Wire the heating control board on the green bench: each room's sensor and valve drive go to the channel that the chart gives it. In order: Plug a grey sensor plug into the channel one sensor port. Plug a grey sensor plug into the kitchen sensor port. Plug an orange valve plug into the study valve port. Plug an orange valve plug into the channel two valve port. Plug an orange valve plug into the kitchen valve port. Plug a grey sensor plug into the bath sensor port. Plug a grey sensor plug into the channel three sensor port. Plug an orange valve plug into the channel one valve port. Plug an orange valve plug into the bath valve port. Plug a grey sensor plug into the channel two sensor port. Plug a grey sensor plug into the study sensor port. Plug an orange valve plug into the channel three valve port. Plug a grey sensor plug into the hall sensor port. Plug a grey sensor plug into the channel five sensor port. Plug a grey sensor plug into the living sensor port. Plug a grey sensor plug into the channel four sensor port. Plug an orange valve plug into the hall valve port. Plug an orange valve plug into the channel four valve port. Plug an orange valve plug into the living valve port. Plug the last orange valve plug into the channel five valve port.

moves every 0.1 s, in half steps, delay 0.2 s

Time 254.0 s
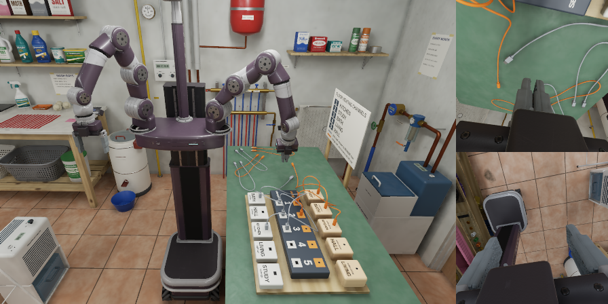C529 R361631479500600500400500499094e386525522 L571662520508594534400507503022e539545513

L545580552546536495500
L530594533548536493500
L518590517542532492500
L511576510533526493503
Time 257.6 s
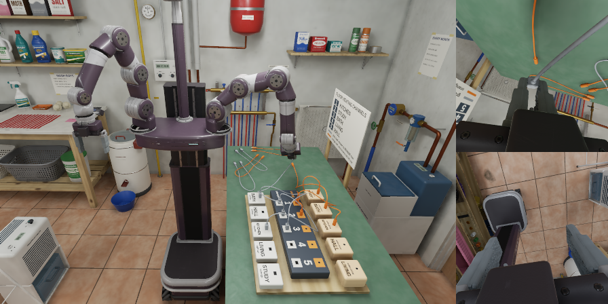C529 R362630479500600500400500499094e386525522 L586667541532576557405524521015e551561514

L401456449460458478500e418432502
L393482442460458478500e426452492
L391498436458458479500e429466485
Re501500502 L394502430457460477500e422480485
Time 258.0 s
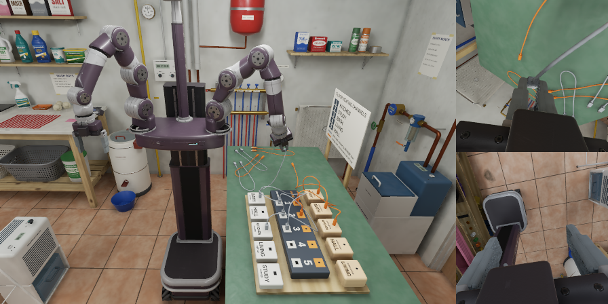C529 R361630480500600500400500499094e386525522 L569654532532585543411542484015e532541517

Re500498500 L406504418457460477500e417490481
L419502405458460479500
L436500391458460479500
L454500382458460479500
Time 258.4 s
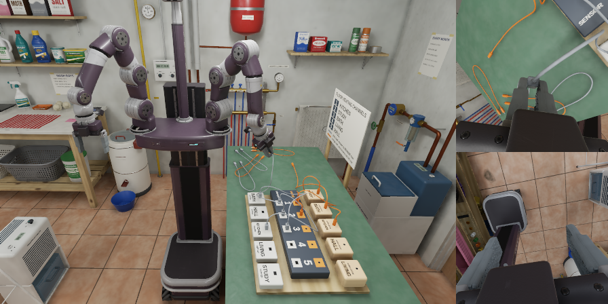C529 R362630480500600500400500499094e386525522 L549654517538588527429547447015e516536513

L466500375456460478500
L475500374456460478500
L481498372457460477500
L488496373457460477500
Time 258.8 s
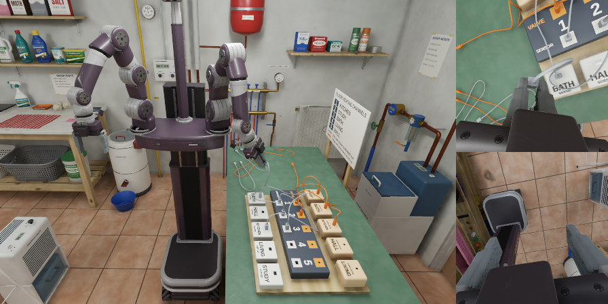C529 R361631479500600500400500499094e386525522 L539654492547587514457536418015e503538506

L496496377459462476500
L503496385460466478500
L505496402467470481500
L506496423474476485500
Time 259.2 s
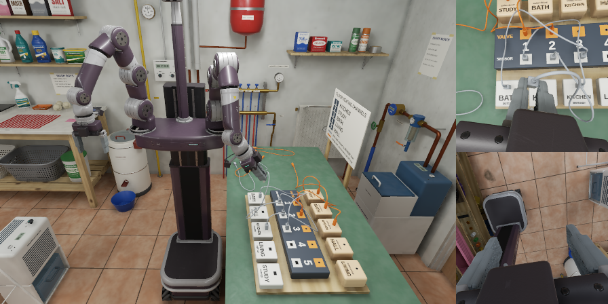C529 R361631479500600500400500499094e386525522 L537654466559580505488515402015e497545496

L503496456483488492500
L502496485
hold
hold
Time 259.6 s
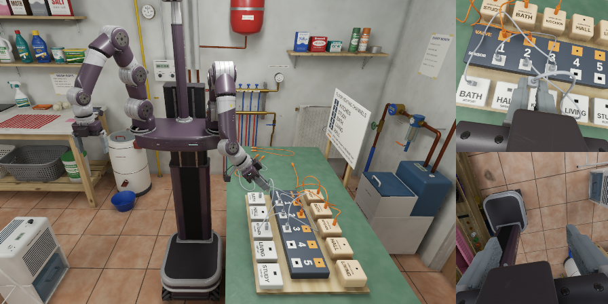C529 R361631479500600500400500499094e386525522 L538653452566575502502500400015e495551488

hold
L500500500
hold
L503500501
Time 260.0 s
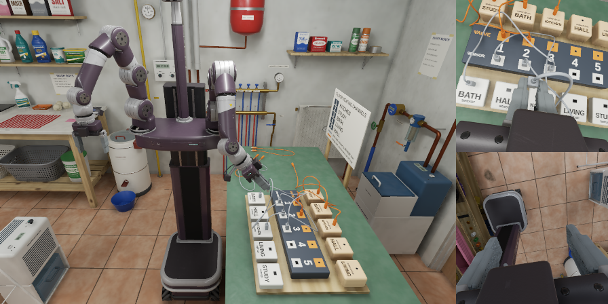C529 R361631479500600500400500499094e386525522 L538653452566575501502500400015e495551489

hold
L501500502
hold
hold
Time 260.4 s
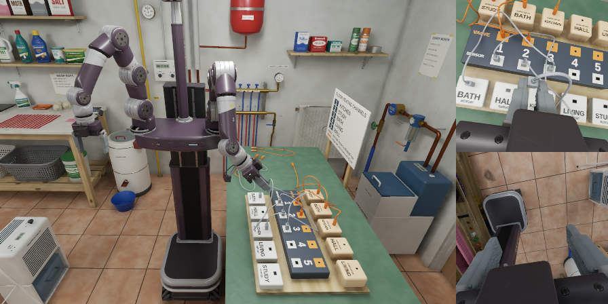C529 R361631479500600500400500499094e386525522 L539653452566575501502500400015e495552488

hold
hold
B504500500
B514500500
B528500500
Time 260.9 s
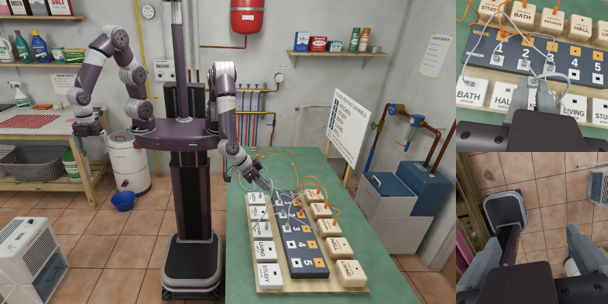C529 R361631479500600500400500499094e386525522 L539653452566575501502500400015e495552488

B541500500
B550500500
L500504488502498499500 B554500500
B554500500
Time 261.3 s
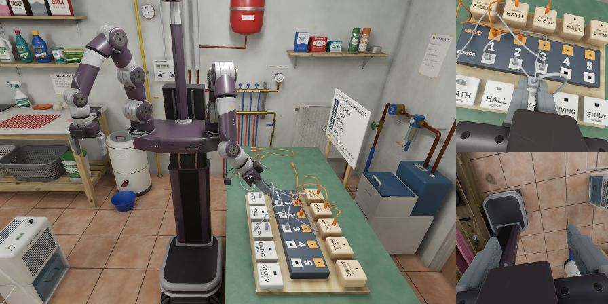C529 R361630473500600499400500499094e386525511 L539653446566575500502499400015e495552478

B548499500
B538499500
B524500500
hold
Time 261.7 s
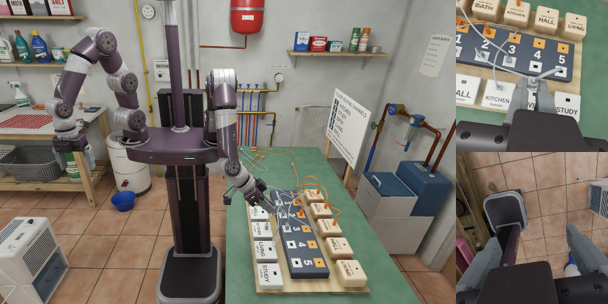C529 R361631445500600501400500499094e386525489 L539654418566575502503500400015e495552455

hold
hold
hold
hold
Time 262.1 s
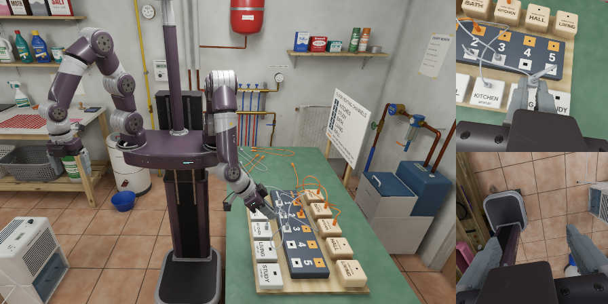C529 R361631441500600500400500499094e386525484 L538653413566575502503500400015e495551450

hold
hold
hold
hold
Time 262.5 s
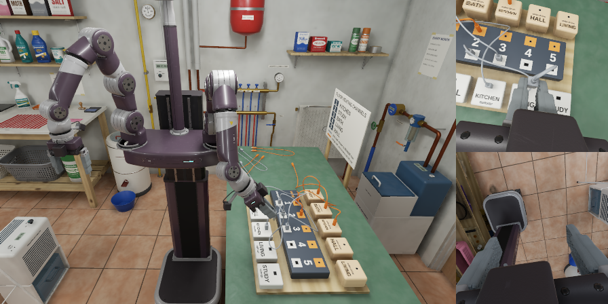C529 R361631441500600500400500499094e386525483 L538653413566575502503500400015e495552449

R500498504
hold
hold
hold
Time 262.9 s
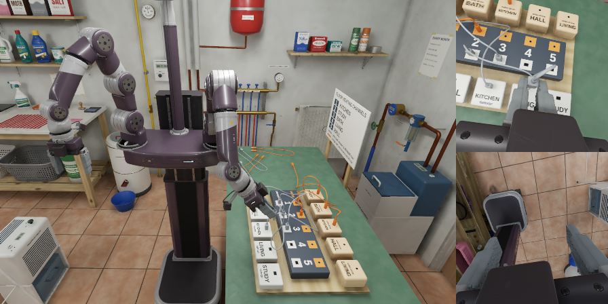C529 R361630441500600500400500499094e386525483 L539653414566575502503500400015e495552449

hold
hold
hold
L501512468
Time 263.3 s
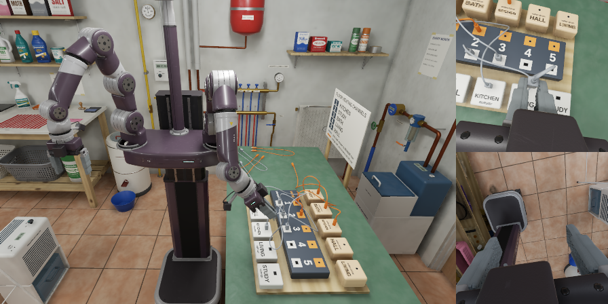C529 R361631440500600500400500499094e386525483 L538654413566575502503500400015e495552449

L502530432
L505556410
L503576404498502501500
L502594421
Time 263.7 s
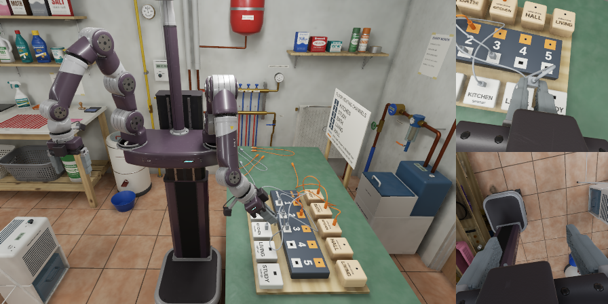C529 R361630441500600500400500499094e386525483 L539655409566575502503500400015e495556444

L503602444
L501596468
L499576484
L498544494
